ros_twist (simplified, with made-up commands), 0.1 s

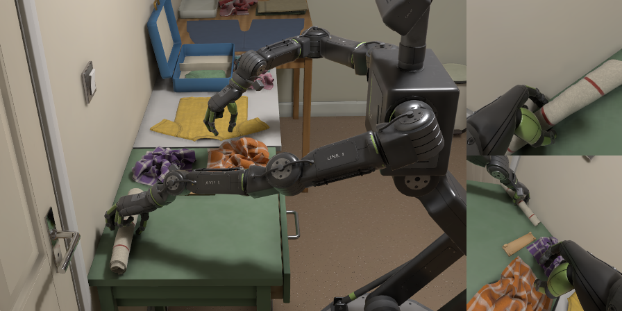R 516 -225 934, 1 0 -100, 94 34 1, 32, tips 15 23 125, 24 70 125, 7 71 126, -10 40 67, -22 39 60. L 771 104 805, 31 0 -95, -95 0 -31, 56, tips 15 -12 124, 24 -83 125, 6 -83 125, -10 -41 66, -21 -39 60. Base. Camera 398 1498 1828, 4 -87 -50, -100 -3 -3

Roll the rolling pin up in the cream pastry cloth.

right_twist: {linear: {x: 0.000, y: 0.000, z: 0.000}, angular: {x: 0.00, y: 0.00, z: 0.00}}
right_gripper: {position: 0.032}
right_thumb: {thumb_x: 0.000, thumb_y: 0.000, thumb_z: 0.000}
right_index: {index_x: 0.000, index_y: 0.000, index_z: 0.000}
right_middle: {middle_x: 0.000, middle_y: 0.000, middle_z: 0.000}
right_ring: {ring_x: 0.000, ring_y: 0.000, ring_z: 0.000}
right_little: {little_x: 0.000, little_y: 0.000, little_z: 0.000}
left_twist: {linear: {x: -0.011, y: -0.003, z: 0.030}, angular: {x: 0.00, y: 0.00, z: 0.00}}
left_gripper: {position: 0.072}
left_thumb: {thumb_x: 0.000, thumb_y: 0.000, thumb_z: 0.000}
left_index: {index_x: 0.000, index_y: 0.000, index_z: 0.000}
left_middle: {middle_x: 0.000, middle_y: 0.000, middle_z: 0.000}
left_ring: {ring_x: 0.000, ring_y: 0.000, ring_z: 0.000}
left_little: {little_x: 0.000, little_y: 0.000, little_z: 0.000}
cmd_vel: {linear: {x: 0.000, y: 0.000}, angular: {z: 0.00}}
